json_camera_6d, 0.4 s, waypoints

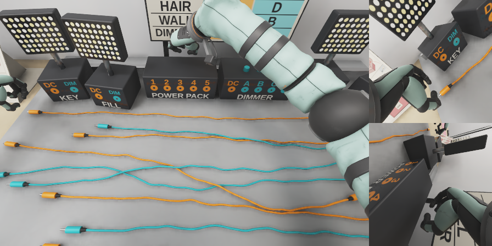R 2 -213 535, 16 7 98, -96 -22 17, 8, tips 14 24 90, 15 54 91, 5 36 63. L -459 -57 500, 0 62 79, 2 79 -62, 10, tips 14 -23 90, 15 -55 92, 5 -37 63. Base. Head 0 34. Camera 1206, 0 -61 -79
{"right": {"position": [0.002, -0.213, 0.535], "rotation": [-0.232, 0.972, -0.033, -0.959, -0.223, 0.174], "gripper": 0.008, "thumb": [0.014, 0.024, 0.090], "index": [0.015, 0.054, 0.091], "middle": [0.005, 0.036, 0.063]}, "left": {"position": [-0.459, -0.057, 0.500], "rotation": [1.000, -0.015, 0.013, 0.020, 0.788, -0.615], "gripper": 0.010, "thumb": [0.014, -0.023, 0.090], "index": [0.015, -0.055, 0.092], "middle": [0.005, -0.037, 0.063]}, "base": [0.000, 0.000, 0.000], "head": [-0.002, 0.592]}

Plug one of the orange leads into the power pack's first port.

{"right": {"position": [0.002, -0.213, 0.535], "rotation": [-0.232, 0.972, -0.033, -0.959, -0.223, 0.175], "gripper": 0.008, "thumb": [0.014, 0.025, 0.091], "index": [0.015, 0.055, 0.091], "middle": [0.005, 0.036, 0.063]}, "left": {"position": [-0.444, -0.043, 0.518], "rotation": [1.000, 0.016, -0.014, -0.021, 0.787, -0.617], "gripper": 0.010, "thumb": [0.014, -0.023, 0.090], "index": [0.015, -0.055, 0.092], "middle": [0.005, -0.037, 0.062]}, "base": [0.000, 0.000, 0.000], "head": [-0.005, 0.589]}
